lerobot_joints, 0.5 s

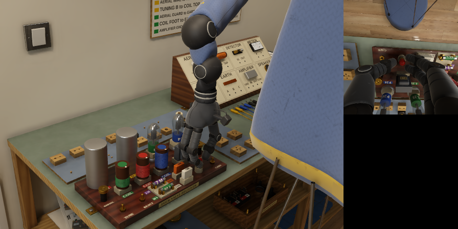R joints 85 24 -118 129 -67 -21 101, 451 -50 73, -3 2 -100, -1 100 2, 21, tips 0 -22 176, 15 21 178, -15 21 178. Torso joints 863. Base. Camera -166 665 670, 65 -62 -44, -68 -73 4
{"j1.pos": 84.8, "j2.pos": 23.9, "j3.pos": -117.9, "j4.pos": 128.7, "j5.pos": -67.1, "j6.pos": -20.8, "j7.pos": 100.8, "grip.pos": 14, "thumb_x.pos": 0.0, "thumb_y.pos": -22.1, "thumb_z.pos": 176.2, "index_x.pos": 15.2, "index_y.pos": 20.9, "index_z.pos": 178.1, "middle_x.pos": -15.2, "middle_y.pos": 21.4, "middle_z.pos": 177.6, "t1.pos": 862.9, "forward.pos": 0.0, "left.pos": 0.0, "turn_left.pos": 0.0}

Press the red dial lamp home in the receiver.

{"j1.pos": 86.5, "j2.pos": 23.0, "j3.pos": -116.3, "j4.pos": 130.0, "j5.pos": -68.5, "j6.pos": -18.7, "j7.pos": 103.1, "grip.pos": 14, "thumb_x.pos": 0.0, "thumb_y.pos": -21.7, "thumb_z.pos": 176.1, "index_x.pos": 15.2, "index_y.pos": 21.3, "index_z.pos": 177.7, "middle_x.pos": -15.2, "middle_y.pos": 21.0, "middle_z.pos": 177.5, "t1.pos": 862.8, "forward.pos": 0.0, "left.pos": 0.0, "turn_left.pos": 0.0}
